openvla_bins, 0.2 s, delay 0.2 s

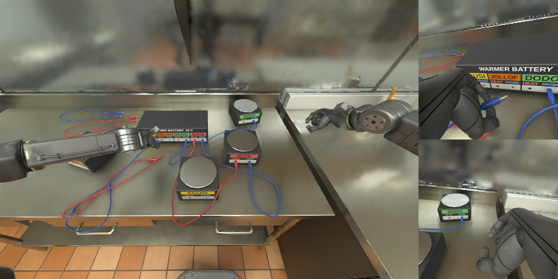R 355 -50 552, -51 44 74, 34 -69 64, 8, tips 15 24 90, 15 54 92, 6 36 62, -8 34 55, -18 33 50. L -223 20 646, 37 46 81, 57 57 -59, 2, tips 14 -27 90, 16 -46 91, 5 -37 55, -8 -35 49, -18 -33 45. Base. Head 0 45. Camera 566, 0 -71 -71

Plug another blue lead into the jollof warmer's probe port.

128 128 128 128 128 128 28 128 128 128 128 128 128 128 128 128 128 128 128 128 128 128 122 104 98 143 148 108 0 128 126 127 128 130 126 128 128 128 128 128 128 128 127 127 128 128 128 128 128
